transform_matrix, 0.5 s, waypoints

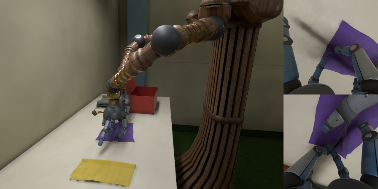R 607 168 46, 0 0 -100, 96 -26 0, 0, tips 0 -8 180, 115 0 177, 0 10 179, -116 0 177. L 600 369 41, 0 0 -100, 96 -28 0, 42, tips 0 31 179, 146 0 158, 0 -31 179, -146 0 158. Base. Camera 373 1265 534, 8 -96 -27, -100 -9 2
right matrix: 0.264 0.965 0.000 0.607 0.965 -0.264 -0.001 0.168 -0.001 0.000 -1.000 0.046; gripper: 0.000; thumb: 0.000 -0.008 0.180; index: 0.115 0.000 0.177; middle: 0.000 0.010 0.179; ring: -0.116 0.000 0.177
left matrix: 0.280 0.960 -0.003 0.600 0.960 -0.280 0.002 0.369 0.001 -0.003 -1.000 0.041; gripper: 0.042; thumb: 0.000 0.031 0.179; index: 0.146 0.000 0.158; middle: 0.000 -0.031 0.179; ring: -0.146 0.000 0.158
base: 0.000 0.000 0.000

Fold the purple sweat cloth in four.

right matrix: 0.264 0.965 0.000 0.606 0.965 -0.264 -0.001 0.167 -0.001 0.000 -1.000 0.033; thumb: 0.000 0.016 0.164; middle: 0.000 -0.022 0.156
left matrix: 0.281 0.960 -0.002 0.600 0.960 -0.281 0.001 0.369 0.000 -0.002 -1.000 0.022; gripper: 0.041; thumb: 0.000 0.030 0.179; index: 0.146 0.000 0.157; ring: -0.146 0.000 0.157
